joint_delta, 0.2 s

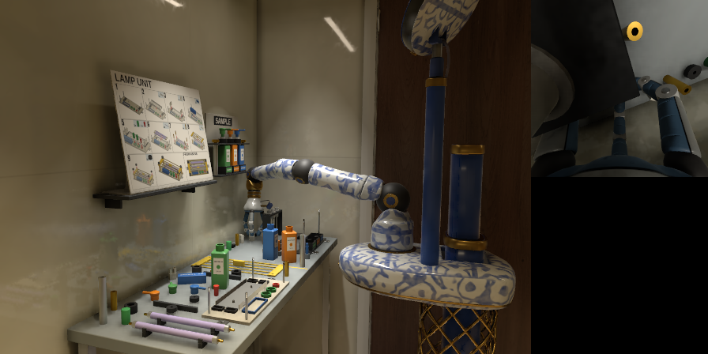R joints 4 72 -51 43 56 88 -78, 648 -174 37, -5 18 -98, 76 64 8, 29, tips 0 -22 147, 19 11 147, -19 11 147. Torso joints 526. Base. Camera -37 1479 430, 35 -93 -8, -93 -36 0

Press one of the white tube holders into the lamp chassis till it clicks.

R496507489502512499495501t500500500i500500500m500500500 B500500500
